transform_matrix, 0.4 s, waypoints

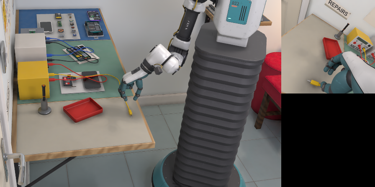R 389 -363 80, 11 1 -99, 39 -92 3, 24, tips 15 27 124, 23 66 125, 6 66 125, -10 40 66, -21 39 59. Base. Camera 1713 -14 1020, -81 -19 -56, -28 96 8
matrix: 0.914 0.390 0.108 0.389 0.391 -0.920 0.012 -0.363 0.104 0.031 -0.994 0.080; gripper: 0.024; thumb: 0.015 0.027 0.124; index: 0.023 0.066 0.125; middle: 0.006 0.066 0.125; ring: -0.010 0.040 0.066; little: -0.021 0.039 0.059
base: 0.000 0.000 0.000

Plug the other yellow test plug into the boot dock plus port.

matrix: 0.915 0.391 0.098 0.386 0.391 -0.920 0.014 -0.362 0.096 0.025 -0.995 0.013; middle: 0.006 0.067 0.125; ring: -0.010 0.041 0.066
